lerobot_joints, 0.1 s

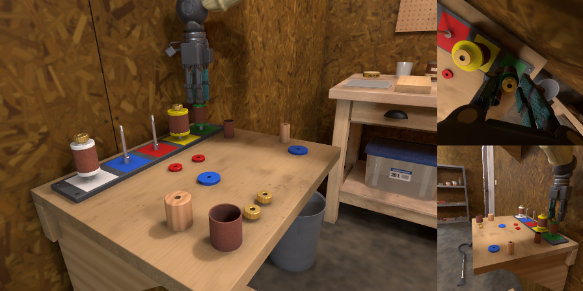R joints 130 43 23 69 -48 -69 10, 851 -588 995, 0 0 -100, -15 -99 0, 35. Torso joints 604. Base. Camera 631 208 1165, 19 -91 -37, -98 -19 -4
{"j1.pos": 129.5, "j2.pos": 43.5, "j3.pos": 22.5, "j4.pos": 69.5, "j5.pos": -48.4, "j6.pos": -69.3, "j7.pos": 10.0, "grip.pos": 31, "t1.pos": 603.6, "forward.pos": 0.0, "left.pos": 0.0, "turn_left.pos": 0.0}

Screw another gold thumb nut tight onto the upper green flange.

{"j1.pos": 128.2, "j2.pos": 45.6, "j3.pos": 27.0, "j4.pos": 69.6, "j5.pos": -52.5, "j6.pos": -71.2, "j7.pos": -16.0, "grip.pos": 31, "t1.pos": 602.7, "forward.pos": -0.1, "left.pos": 0.0, "turn_left.pos": 0.0}
